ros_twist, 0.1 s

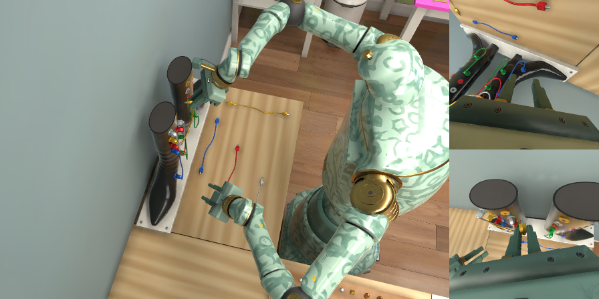R 596 -4 351, 58 22 -78, 34 -94 -1, 12. L 500 198 167, 66 -44 -61, 27 90 -35, 34. Base. Camera 348 730 1459, 9 -47 -88, -97 -22 2

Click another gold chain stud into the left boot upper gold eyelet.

right_twist: {linear: {x: 0.000, y: 0.000, z: 0.000}, angular: {x: 0.00, y: 0.00, z: 0.00}}
right_gripper: {position: 0.000}
left_twist: {linear: {x: -0.029, y: 0.021, z: -0.066}, angular: {x: 0.69, y: -0.53, z: -0.69}}
left_gripper: {position: 0.034}
cmd_vel: {linear: {x: 0.000, y: 0.000}, angular: {z: 0.00}}
